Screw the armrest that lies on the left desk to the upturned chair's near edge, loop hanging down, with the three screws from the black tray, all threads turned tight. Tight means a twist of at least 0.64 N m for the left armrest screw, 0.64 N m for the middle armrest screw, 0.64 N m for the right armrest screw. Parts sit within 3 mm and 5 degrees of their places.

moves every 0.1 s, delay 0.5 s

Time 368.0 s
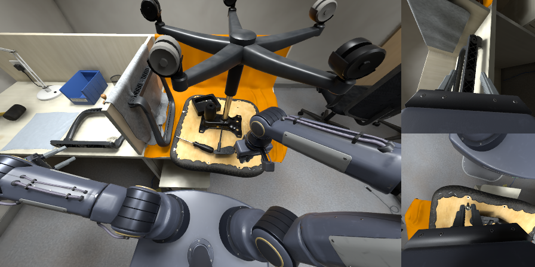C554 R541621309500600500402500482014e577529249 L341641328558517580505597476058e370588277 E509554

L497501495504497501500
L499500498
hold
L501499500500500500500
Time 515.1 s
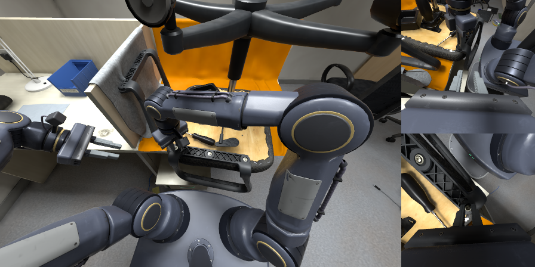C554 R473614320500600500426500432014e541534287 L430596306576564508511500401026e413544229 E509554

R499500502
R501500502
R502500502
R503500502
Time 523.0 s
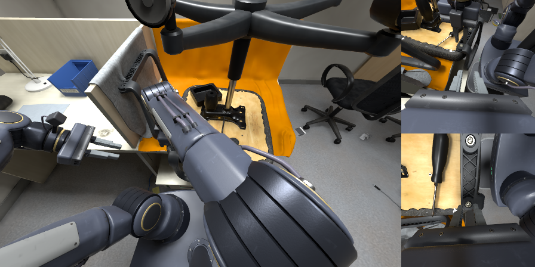C554 R472609320501600500504500400024e513534256 L430596306576564508511500401026e413544229 E509554

R500500499499460500500
R501500500499459500500
R501499500500460500500
R501499499500459501500e508499507
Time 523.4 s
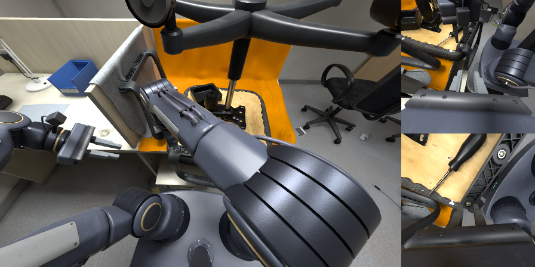C554 R473608320501600500559500419024e519532260 L430596306576564508511500401026e413544229 E509554

R500500499500459501500
R501500500500460500500 L505499501500500501500
R501499500500460500500 L512500503500500504500
R501499500500460500500 L520501506501500506500
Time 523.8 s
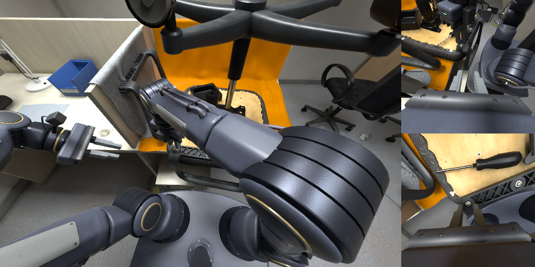C554 R473608320501600500594499467024e523531264 L430596306576564508511500401026e413544229 E509554

R501499499500459500500 L526501508501500508500
R501500499500459500500 L531502511502500510500
R501500500500460500500 L534502513502500511500
R503499500501462501500 L535503514503501512500
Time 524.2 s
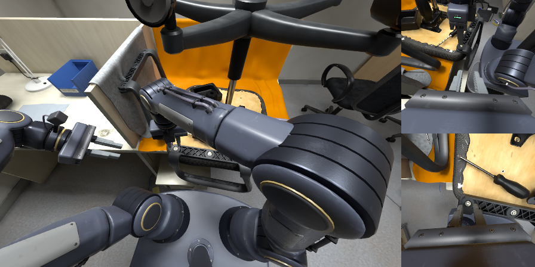C554 R472608320500600500596500528024e527530267 L433596307575566508511500401026e413543229 E509554

R508498500502468502500 L535503515504503513500
R518496501504479505524 L535504517504504513500
R530494503506493509500e538490483 L534505519505506513500
R540491503507504513500 L532505520505508514500
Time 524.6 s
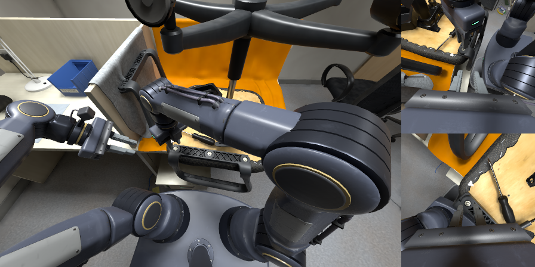C554 R472608320500600500562500579024e531530272 L445597312564576510510504401026e415543229 E509554

R545490504508511515500 L530505521505509514500
R548489505507513516500 L530506523505510514500
R548489504506514517500 L529507524506512514500
R549488504506514518500 L526507523505513514500
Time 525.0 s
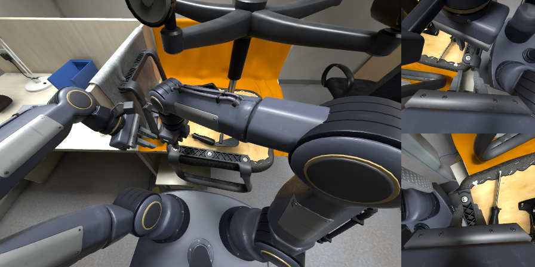C554 R480607321492600506534498594024e543527269 L460599319549587511502512401026e415539237 E509554

R548488504505513518500 L522506521504512513500
R548488504504512518500 L518505519503511511500
R548488504503512519500 L514504514503509508500
R547488504503511519500 L508503509502506505500
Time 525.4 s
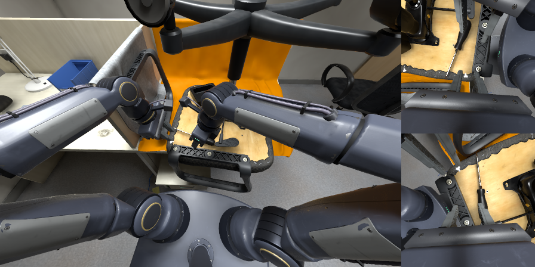C554 R500602323470593520551498586048e568527255 L473602329530595512483517403026e418532255 E509554

R545488504502510519500e523519470 L503501503501503502500
R537490503501508516500e517516478
R528492502501506512500e511511485
R517495501500504506500
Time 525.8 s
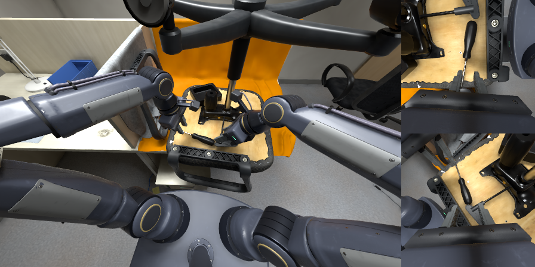C554 R521597325450580533566510575048e585534237 L481604338516598512464517408026e423530272 E509554

R507497500
R501499500500500500500
hold
hold
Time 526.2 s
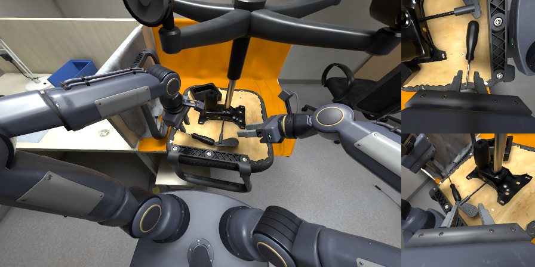C554 R538593326437565542570525567048e593541227 L482605339515598513461517410026e423530274 E509554

hold
hold
hold
hold
hold
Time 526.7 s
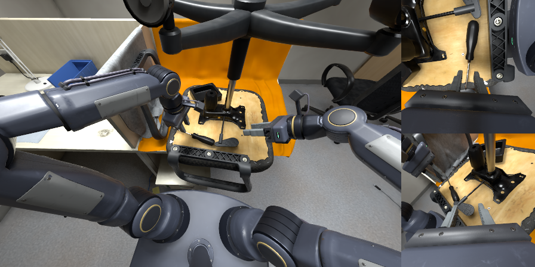C554 R540592327436564543571527566048e593541226 L482605339515598513461517409026e423530274 E509554

R498499499 L499500500
hold
L499499499
L499499499
hold
L500501500
L500509501500501500500
L500518502500502500500
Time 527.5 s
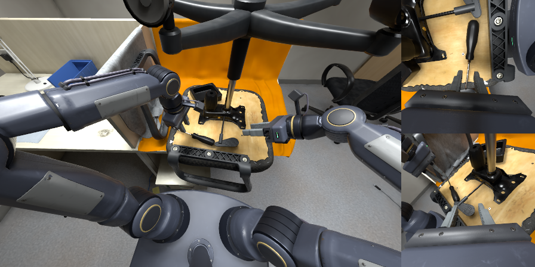C554 R539592327436564543571527566048e593541226 L482605339515598513461517409026e423530273 E509554

L501521502500502500500
L501522502
L502519502
L502515502
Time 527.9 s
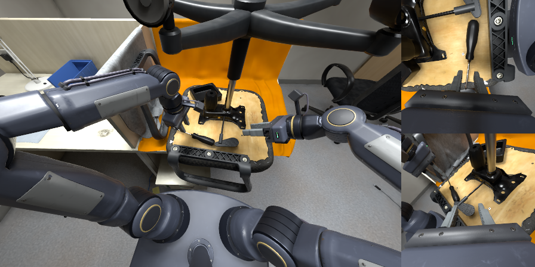C554 R539592327436564543571527566048e593541226 L482606339515598512461517410026e424530274 E509554

L501509501
hold
hold
L499499499500501500474
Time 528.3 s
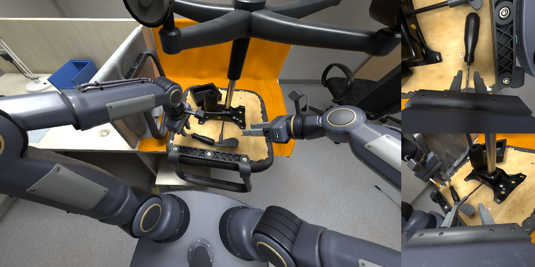C554 R539592327436564543571527566048e593541226 L482616340515598512459517410026e425530278 E509554

hold
L500499499
hold
hold
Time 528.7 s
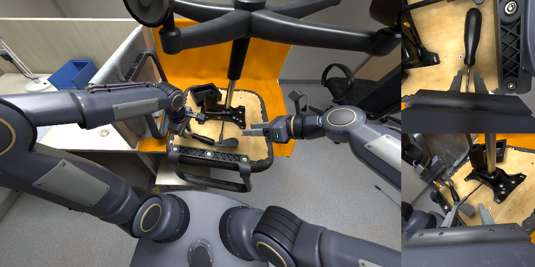C554 R539592327436564543571527566048e593541226 L483618341515598512459517410026e426530280 E509554

hold
hold
hold
R495490499503495500500 L500491499
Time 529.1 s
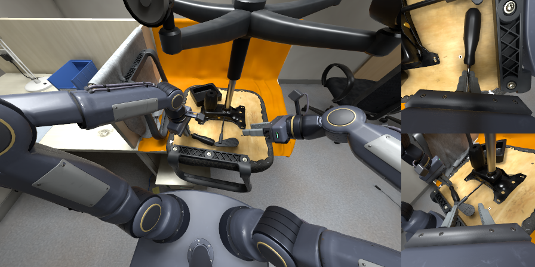C554 R539592327436564543571527566048e593541226 L483618340515598512458517411006e426530280 E509554

R489479498506489501500 L500483499
R484469497509483502500 L501478499500499498500
R481463497512480502500 L504477499500499496500
R483467497511483502500 L510478498500498491500
R487476497508488502500 L516480496500497487500
R493487498504494501500 L520482496500496483500
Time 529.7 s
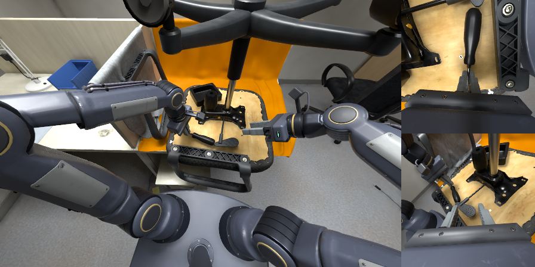C554 R537588326432562540565524572048e594541227 L483615340515598512458517411005e425530278 E509554

L522483495500496481500
L522484494499496481500
L522484494499497482500
L521484495498497482500
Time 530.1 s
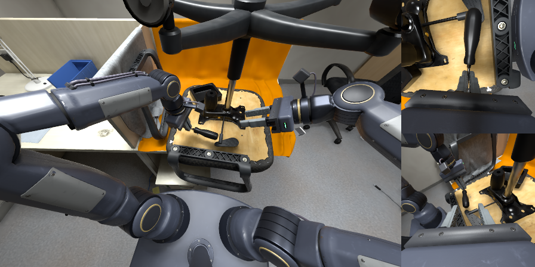C554 R530575325422554531544513589048e595540231 L487605340526596513463522410005e423530274 E509554

L518485496498497483500
L513488497499498487500
L509492497499499492500
L505496498499499496500
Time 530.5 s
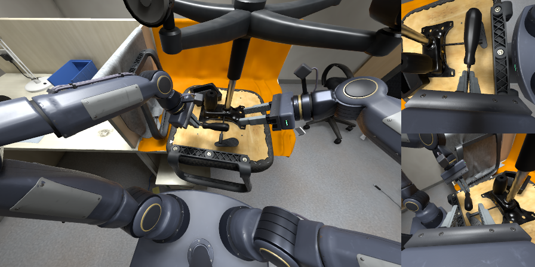C554 R530574325421554530543513589048e595540232 L497598337551585514476529407005e421530269 E509554

hold
hold
hold
hold
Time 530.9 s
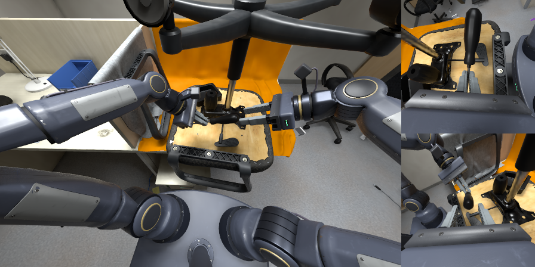C554 R530574325421554530543513589048e595540232 L503593336566574514485531406005e421530267 E509554

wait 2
R493506502500499501500
R485512505500498502500
R478517508 L499499500500500499500
R473519509500500501500
R472518509
R473516509
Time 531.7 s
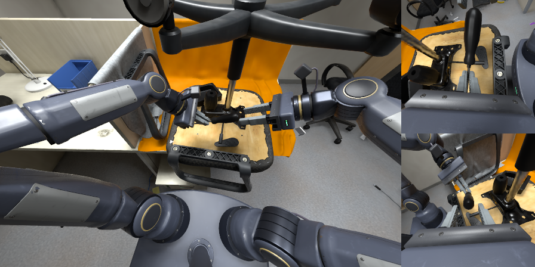C554 R530574326421554530543513589048e594540233 L504593336566574514486531406005e421530267 E509554

R479513507
R485509504
R493505501
R498501500
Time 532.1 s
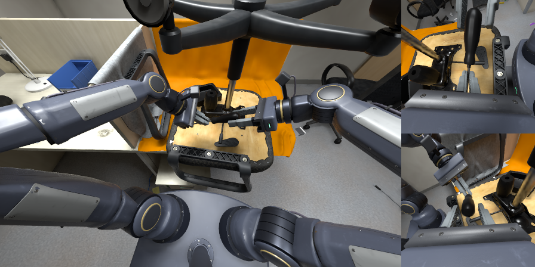C554 R520582329420552529541514590048e587534240 L504593336567573514486531406005e421530266 E509554

hold
R500499499501500500460
R500499499501500500460
R500499499500500500460
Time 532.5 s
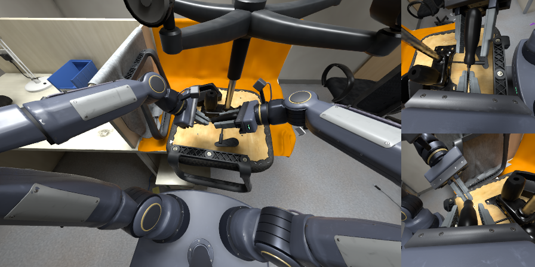C554 R511587332420552529541514590048e580531245 L504593336567573514486531406005e421530266 E509554

hold
hold
R500500499500500500465
L500499499
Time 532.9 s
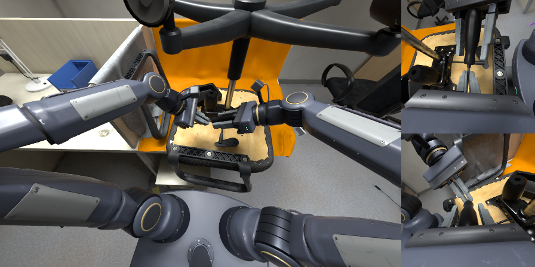C554 R511587332420552529541513590048e580531245 L504593336567573514486531406005e421530266 E509554

hold
hold
hold
hold
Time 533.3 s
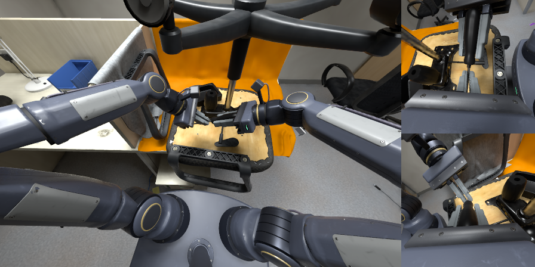C554 R511587333420552530542513590029e580531245 L504593336567573514486531406005e421530266 E509554

R500499499500499500500
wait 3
R499500498 L500499499501501500515
hold
L500499499500500500500
hold
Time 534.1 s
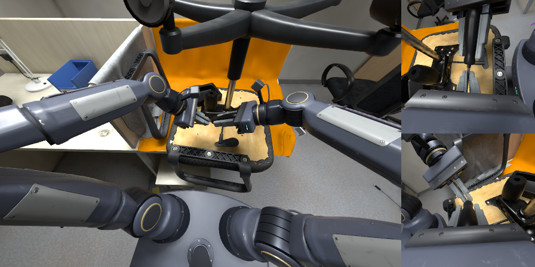C554 R511587333420552529541513590029e580531245 L504593336567573514486531406005e421530266 E509554

hold
R500499500 L500500499
L497497498
L491491497
R501499497499500499500 L485486495499499499500
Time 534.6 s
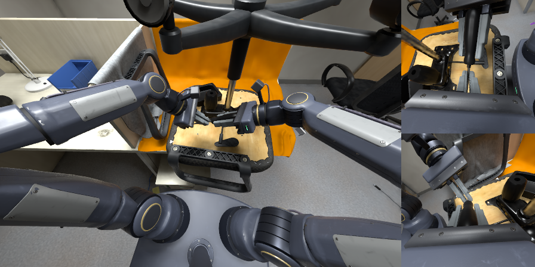C554 R511587332419552529541514590029e580531245 L504593336566573514486531406015e421530266 E509554

R502498494497501496500 L482485492498496499500
R504496489494501492500 L483496486495487497480
R507494485491502488500 L488517479490476494500
R508494482489503486500 L492532475487469492500
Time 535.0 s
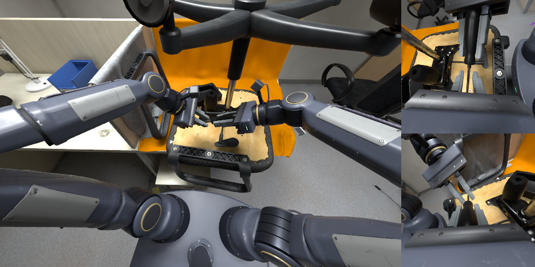C554 R511587332419552529541514590029e580531245 L502591336566573514486531406020e420531264 E509554

R509493481488504485500 L493537474487467490500
R510493480488504484500 L494534478489472490500e496511469
R512493480488505483500 L496528485492481493500
R513494482488505483500 L497523491495489496500
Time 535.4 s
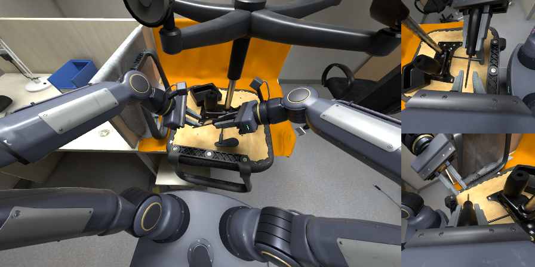C554 R513586328426563525544517588029e584532242 L495591330567571521506523403020e417533252 E509554

R515494483489506484500 L499519495497494498500
R518494484490508483500 L500513498
R522494486491509483500
R524495488491510483500
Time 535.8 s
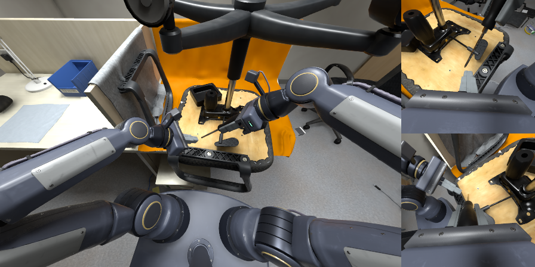C554 R518583320445582516554520582029e586533241 L493606321564567537547503412000e416537239 E509554

R527495489492511482500
R527496490493511482500
R524498491495510485500
R518503493497507489500
